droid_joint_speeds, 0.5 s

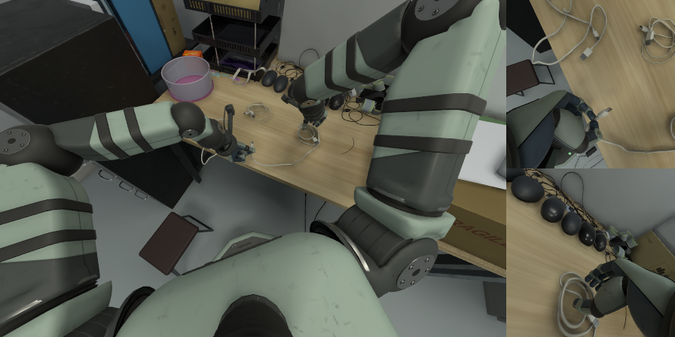R joints 142 20 10 117 51 2 51, 473 -372 798, 8 3 -100, 34 -94 0, 33, tips 13 17 105, 18 62 105, 3 62 105, -11 63 102. L joints 103 11 83 104 57 -3 76, 413 -126 809, -15 -86 -49, -35 -42 84, 0, tips 14 -31 91, 17 -43 92, 5 -37 53, -8 -37 47. Torso joints 568. Camera 116 -22 1283, 45 -16 -88, -33 -94 0

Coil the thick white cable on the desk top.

[-0.59, -0.37, -0.06, -1.17, 0.60, -1.60, 1.02, 0.59, 0.000, 0.000, 0.000, 0.000, 0.000, 0.000, 0.000, 0.000, 0.000, 0.000, 0.000, 0.000, 0.00, 0.00, 0.00, 0.00, 0.00, 0.00, 0.00, 1.00, 0.000, 0.000, 0.000, 0.000, 0.000, 0.000, 0.000, 0.000, 0.000, 0.000, 0.000, 0.000, 0.000]
